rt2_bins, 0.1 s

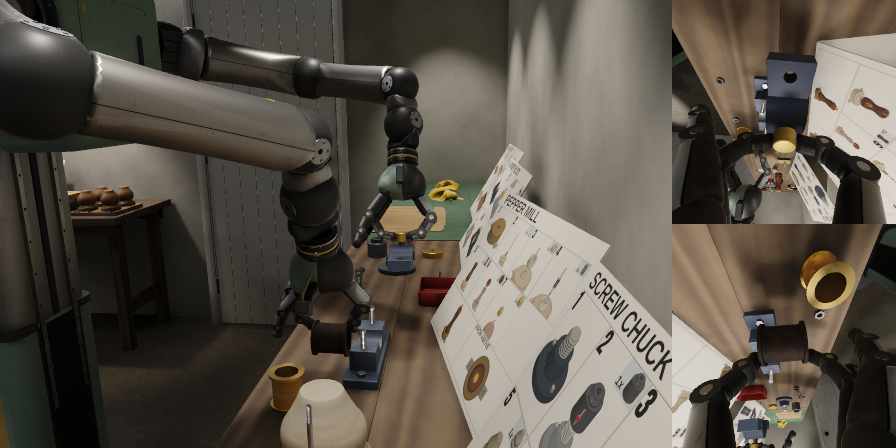R 502 -103 115, -2 42 -91, -100 1 2, 47, tips 0 -33 145, 23 78 145, 0 31 146, -23 79 144. L 591 134 183, 0 -42 -91, 100 -1 0, 16, tips 0 18 129, 23 -87 141, 0 -16 131, -23 -77 146. Base. Camera 676 -868 435, -20 96 -21, 98 19 -4

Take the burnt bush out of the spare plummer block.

0 143 122 121 128 128 128 191 128 128 128 128 128 128 128 128 128 128 128 128 128 128 128 128 128 128 252 128 128 128 128 128 128 128 128 128 128 128 128 128 128 128
